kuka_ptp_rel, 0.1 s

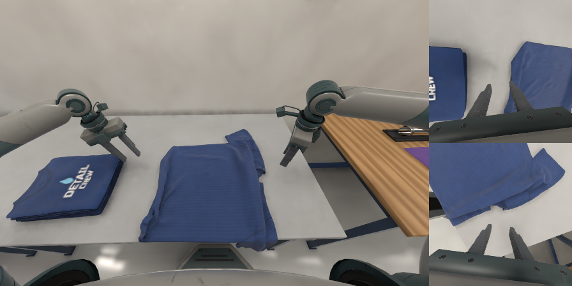R joints 96 58 -95 130 92 -88 11, 464 -279 978, 0 0 -100, 86 -50 0, 50. L joints 65 69 -63 116 94 -89 64, 498 356 945, -3 -23 -97, 32 -93 21, 50. Torso joints 710. Base. Head 0 48. Camera 134 0 1433, 67 0 -75, 0 -100 0

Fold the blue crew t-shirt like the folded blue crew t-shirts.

L: PTP_REL {A1 2.08, A2 -1.38, A3 -1.72, A4 -0.17, A5 -0.25, A6 -0.80, A7 -0.39}
